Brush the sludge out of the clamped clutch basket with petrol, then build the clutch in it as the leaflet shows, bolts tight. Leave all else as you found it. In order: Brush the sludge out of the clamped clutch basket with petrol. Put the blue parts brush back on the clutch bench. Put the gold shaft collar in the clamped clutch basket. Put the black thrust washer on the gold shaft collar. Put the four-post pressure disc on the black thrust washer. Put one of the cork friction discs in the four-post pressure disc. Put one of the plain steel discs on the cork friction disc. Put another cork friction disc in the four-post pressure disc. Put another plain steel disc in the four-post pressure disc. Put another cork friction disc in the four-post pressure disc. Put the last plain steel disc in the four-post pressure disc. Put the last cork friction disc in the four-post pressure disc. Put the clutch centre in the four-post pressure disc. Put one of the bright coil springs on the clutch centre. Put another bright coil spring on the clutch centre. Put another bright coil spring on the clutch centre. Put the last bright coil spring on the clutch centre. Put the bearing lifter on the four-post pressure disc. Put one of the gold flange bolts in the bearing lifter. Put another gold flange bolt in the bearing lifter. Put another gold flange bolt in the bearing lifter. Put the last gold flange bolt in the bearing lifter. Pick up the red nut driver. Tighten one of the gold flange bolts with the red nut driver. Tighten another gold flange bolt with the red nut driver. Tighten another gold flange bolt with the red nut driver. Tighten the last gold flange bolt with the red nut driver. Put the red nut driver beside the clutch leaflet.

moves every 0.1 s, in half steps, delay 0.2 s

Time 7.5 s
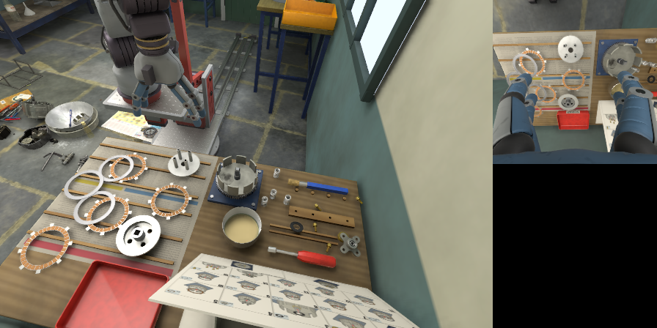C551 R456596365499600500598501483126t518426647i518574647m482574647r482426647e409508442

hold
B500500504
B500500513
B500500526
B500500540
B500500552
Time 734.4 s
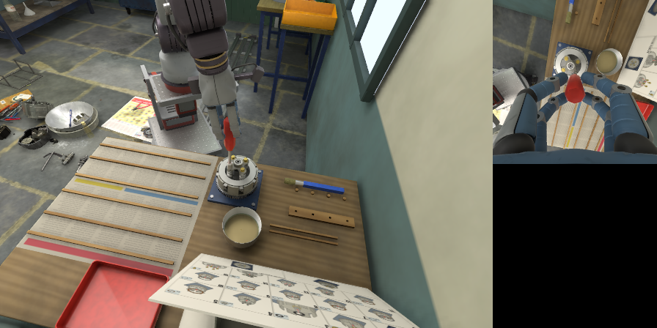C551 R492596353515599502515499401019t519483647i518517646m482517646r482482647e453502435

R500500500498488507500
hold
hold
R502498499t500498500i500502500m500502500r500498500
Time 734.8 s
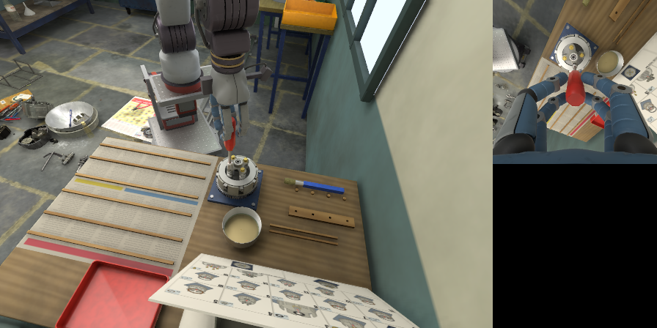C551 R492596353500600500541500409019t519483647i518517646m482517646r482483647e457503435

R502496501t500495500i500506500m500505500r500495500
R509492504t500493500i500507500m500507500r500493500
R516490506
R521492506
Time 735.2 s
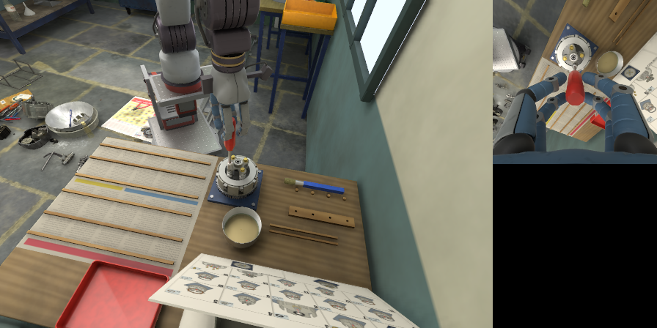C551 R493596353500600500541500409025t519479647i518520646m482520646r482480647e457503435

R519492507
R512494505
hold
hold
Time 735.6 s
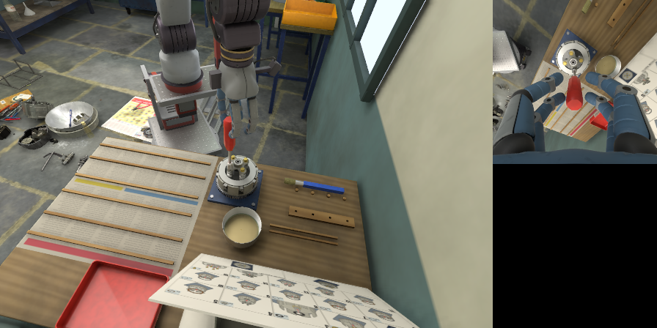C551 R497594355500600500541500409033t519475647i518524646m482524646r482476647e458503435

Rt500502500i500499500m500499500r500502500
Rt500505500i500495500m500495500r500506500
hold
Rt500505500i500495500m500495500r500506500
Rt500505500i500495500m500498500r500501500
Rt500505500i500495500m500500499
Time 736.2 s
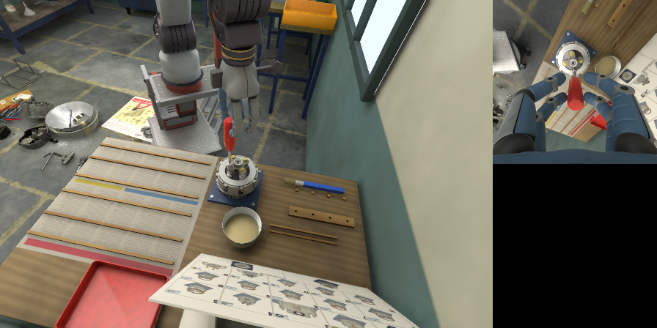C551 R497593355500600500541500409026t519479647i518521646m482522647r482479647e458503436

Rt500505500i500495500m500500499
Rt500505500i500495500
Rt500505500i500495500
Rt500505500i500495500m500501500
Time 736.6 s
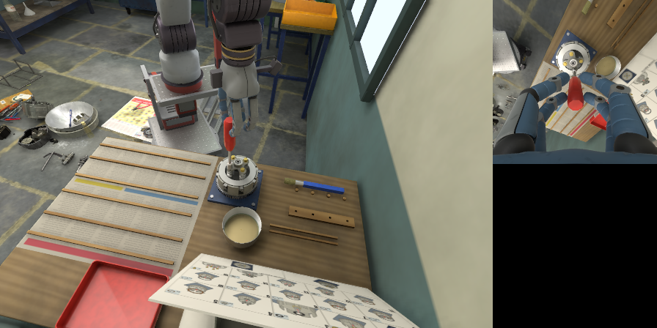C551 R497593355500600500541500409013t519486647i518515647m482522646r482479647e458503436

Rt500505500i500495500
Rt500505500i500495500
Rt500505500i500495500
Rt500501500i500497500r500502499
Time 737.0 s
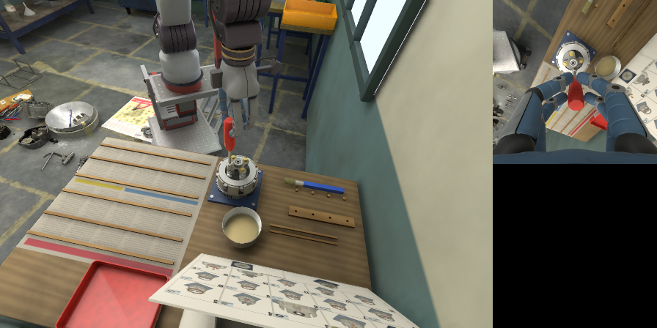C551 R497593355500600500541500409002t519492647i518510647m482523646r482480647e458503436

Rt500504498i500494497m500494499r500508498
Ri500494497r500508498
Rt500507496i500490495m500489497r500512496
Rt500503499i500495498m500494499r500506498
hold
Ri500496498
hold
hold
hold
hold
Rt500502498
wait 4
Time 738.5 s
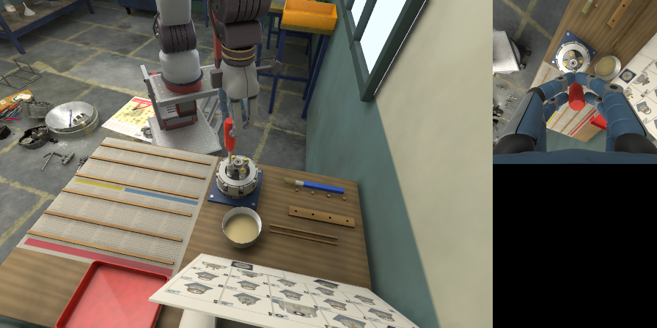C551 R497593355500600500541500409000t519494646i518507646m482522647r482482646e458503436

hold
hold
hold
hold
hold
hold
hold
hold
hold
hold
Rt500502499
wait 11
R500488500
R500478500
R500472500
R500474500
R500482500
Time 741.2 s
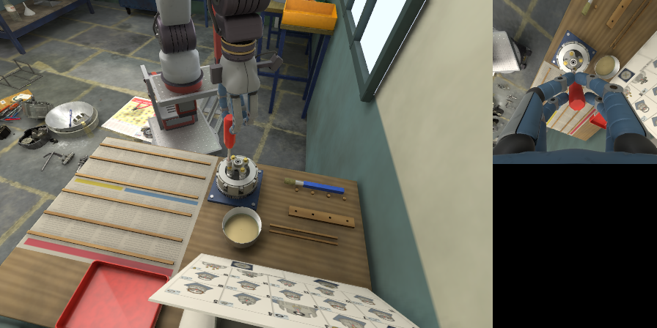C551 R497591355500600500541500409000t519494646i518507646m482522647r482482646e458503436

R500494500
hold
hold
hold
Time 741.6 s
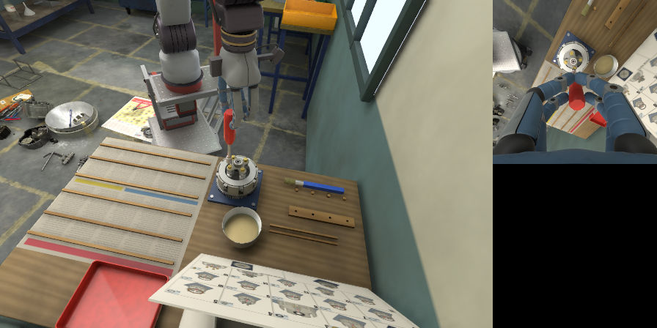C551 R497588355500600500541500409000t519494646i518507646m482522647r482482646e457502437

hold
R508494485498508494500
R516490468499518488500
R523500450500522485500
R530512439499522484500
